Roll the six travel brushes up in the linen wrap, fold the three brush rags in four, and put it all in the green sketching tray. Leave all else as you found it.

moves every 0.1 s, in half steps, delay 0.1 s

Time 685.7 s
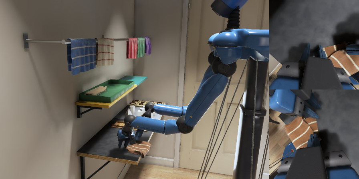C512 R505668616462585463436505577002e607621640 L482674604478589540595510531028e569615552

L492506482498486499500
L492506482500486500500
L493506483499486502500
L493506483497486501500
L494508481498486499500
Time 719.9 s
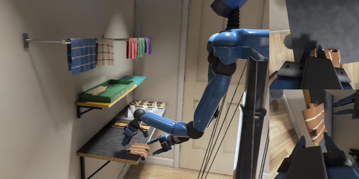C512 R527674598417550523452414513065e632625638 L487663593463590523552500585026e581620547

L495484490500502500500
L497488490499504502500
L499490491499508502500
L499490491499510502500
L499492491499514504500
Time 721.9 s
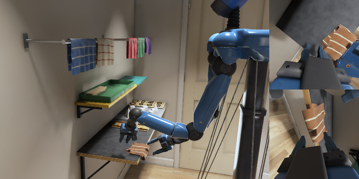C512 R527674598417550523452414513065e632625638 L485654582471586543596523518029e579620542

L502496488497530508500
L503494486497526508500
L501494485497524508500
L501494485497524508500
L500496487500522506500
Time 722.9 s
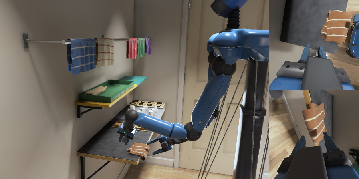C512 R527674598417550523452414513065e632625638 L485652574480584551590536476029e576619539

L506494477500502506500
L511494470499500510503
L518494462497496514500
L522492455496494518504
L524494456494494521500
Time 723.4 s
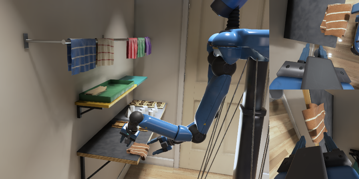C512 R527674598417550523452414513065e632625638 L488650566471582550586545476033e581621536

L524494457494494521500
L521494465496494518500
L516496474497496514500
L507500486
L502500494
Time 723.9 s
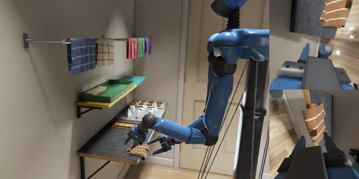C512 R527674598417550523452414513065e632625638 L494649556456578545579557478033e596624535

hold
hold
hold
hold
hold
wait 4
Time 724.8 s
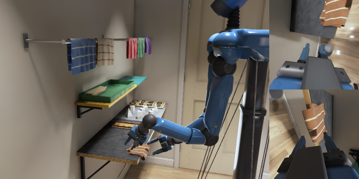C512 R527674598417550523452414513065e632625638 L494649556456578545579557478033e597624535

R492500499
R484500498501500503497
R482500498
R482500498501500503500
R480500501501500504500
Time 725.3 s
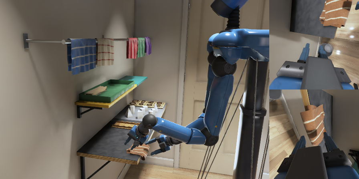C512 R524674598416549523453413513065e630625637 L494649556456578545579557478033e597624535

R483500505
R488500504499500502494
R490500503501500503472
hold
R498500499
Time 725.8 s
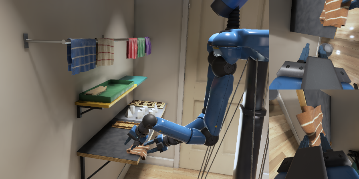C512 R520674599415546524455411512035e628624635 L494649556456578545579557478033e597624535

hold
hold
R500500500
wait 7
R500500500500500500466
hold
hold
hold
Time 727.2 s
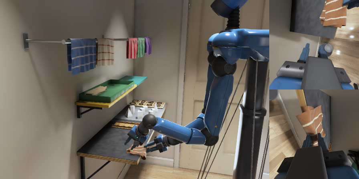C512 R520674599415546524455411512019e628624635 L494649556456578545579557478033e597624535

hold
hold
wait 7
R497492501499500497500
R495484502498500495500
R490478503498500493500
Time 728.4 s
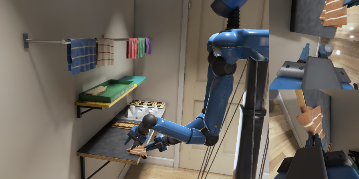C512 R519673599415548523454412513011e628624635 L494649556456578545579557478033e597624535

R490474505498502493500
R488472504498502495500
R488470504498500495500
R488466504498500495500
R487464506500500494500
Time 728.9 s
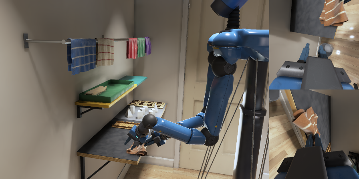C512 R516666600419553523449415515011e627624635 L494649556456578545579557478033e597624535

R485462507500500494500
R481460510498500495500
R481456510497500497500
R483454513499500496500
R485454514
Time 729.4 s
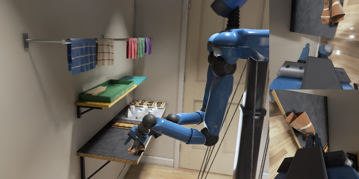C512 R511654602421558522444418516011e625624634 L494649556456578545579557478033e597624535

R486456514
R488456515500502500500
R490454517
R492456523
R493456525
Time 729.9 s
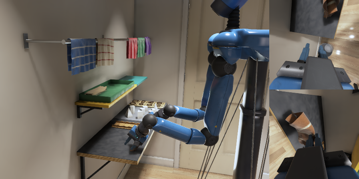C512 R508642607422559522443419516011e622624633 L494649556456578545579557478033e597624535

R496456530499500502500
R497456533501500503500
R498456535501500503500
R497456537
R497458537501500503500
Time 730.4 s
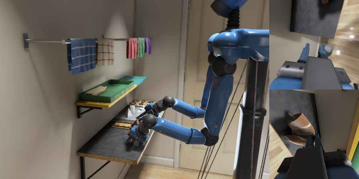C512 R507630616421558522445418516011e621624634 L494649556456578545579557478033e597624535

R500458536
R500458536
R500458536501502503500
R501462534
R499464533501500503500
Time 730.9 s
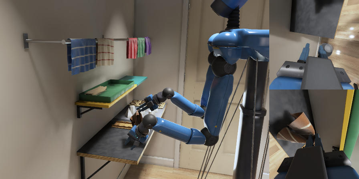C512 R507618626420556523446417515011e620623635 L494649556456578545579557478033e597624535

R501462534
R501462534499500502500
R501464534499500502500
R502464535501500503500
R504464536
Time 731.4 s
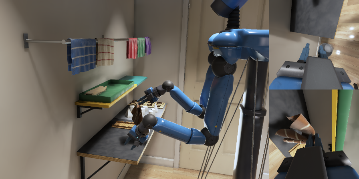C512 R507608635419555522447416515011e617623636 L494649556456578545579557478033e597624535

R505466534501502503500
R502466535
R502466535501500503500
R504466537
R504466537501500503500
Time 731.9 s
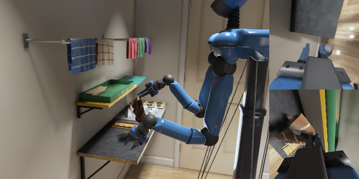C512 R508599645418553523449415514011e614622638 L494649556456578545579557478033e597624535

R504468536
R504468536501500503500
R502468537
R502468537499500502500
R502470537499502502500
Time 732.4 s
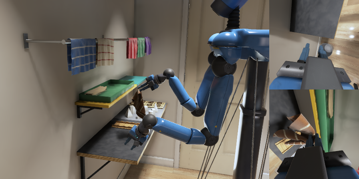C512 R508589656417551523451414514011e609621640 L494649556456578545579557478033e597624535

R502470537
R502468537501500503500
R501470539
R500468542
R499468544
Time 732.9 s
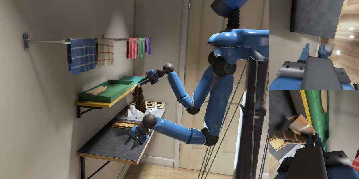C512 R509581666416550523452413513011e602619645 L494649556456578545579557478033e597624535

R499468544
R499468544
R500470542499500502500
R499472540
R497474537
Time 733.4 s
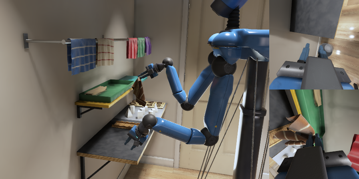C512 R508573678416549523453413514011e594615653 L494649556456578545579557478033e597624535

R499478533
R499482527
R500486519
R501492509502500501500
R501496503
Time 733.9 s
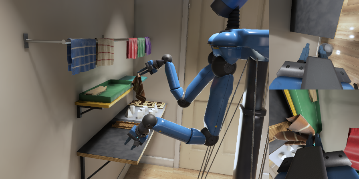C512 R508568686416549523453413513011e589611659 L494649556456578545579557478033e597624535

hold
hold
hold
hold
hold
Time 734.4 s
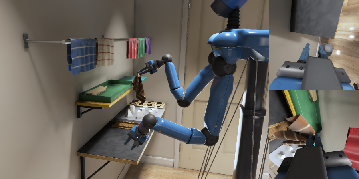C512 R508568686416549524453413513011e589611659 L494649556456578545579557478033e597624535

hold
hold
hold
hold
hold
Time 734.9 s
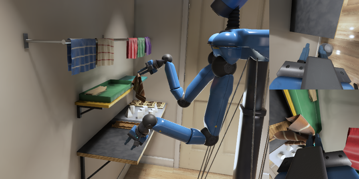C512 R508568686416549524453413513011e589611659 L494649556456578545579557478033e597624535

hold
hold
hold
hold
hold
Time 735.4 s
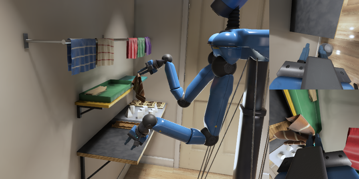C512 R508568686416549524453413513011e589611659 L494649556456578545579557478033e597624535

hold
hold
hold
hold
hold
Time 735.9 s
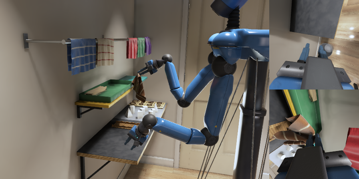C512 R508568686416549524453413513011e589611659 L494649556456578545579557478033e597624535

hold
hold
hold
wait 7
R502506488493504502500 L505498504502492501503
R502512475486508504500 L512498508504482501500
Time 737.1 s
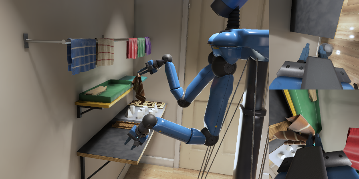C512 R508568686416549524453413513011e589611659 L494649556456578545579557478033e597624535

R506514466483510507500 L517496510506476502500
R508516460480510508500 L519494511508474501504
R507520456476510506500 L521494514508470501500
R506522453475512506500 L522496514508468501500
R504522453476514506500 L524496517510470501500
